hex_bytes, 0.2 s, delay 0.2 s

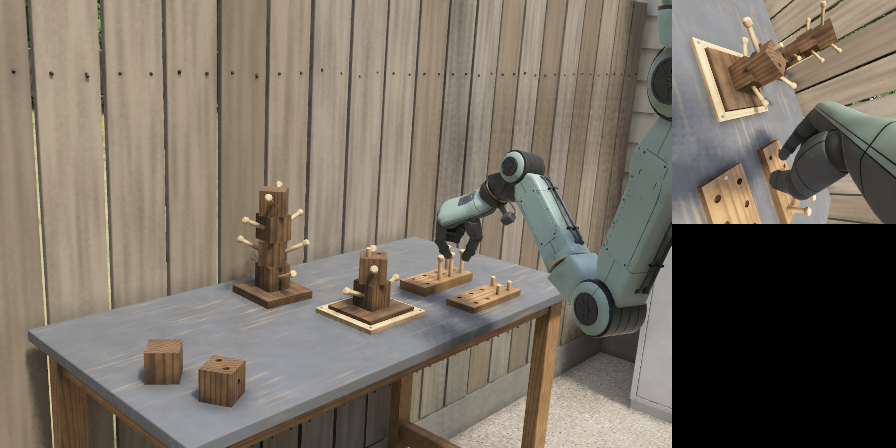R 291 443 1552, 11 91 39, -95 -2 31, 8, tips 20 37 149, 21 76 150, 8 52 89, -13 49 79. Camera 569, 1 24 97, 100 -4 0

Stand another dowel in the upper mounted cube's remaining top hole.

71C68098685180A874EE5800800800800800800800800800800800800
